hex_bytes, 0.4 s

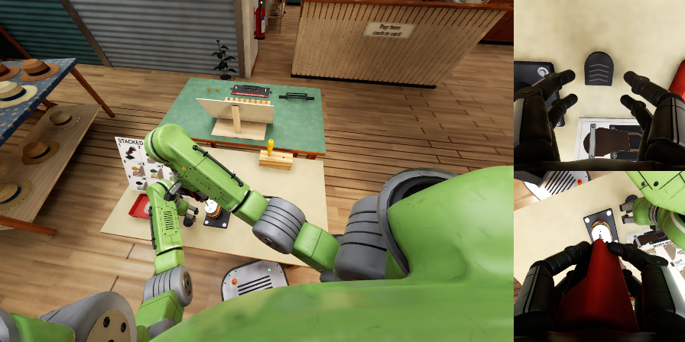R -196 541 260, 0 100 1, -91 0 41, 20, tips 20 -18 146, 18 18 145, -18 17 145, -18 -18 146. L -338 802 267, 0 100 0, -99 0 14, 62, tips 19 39 147, 18 -39 147, -18 -39 147, -18 39 147. Base. Camera 858, 0 84 54, 100 0 0

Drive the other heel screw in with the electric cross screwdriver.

6E185C7F680480090CF5D8008008008008008008008008008008008007FC802802800800800821800800800800800800800800800800800800800800800
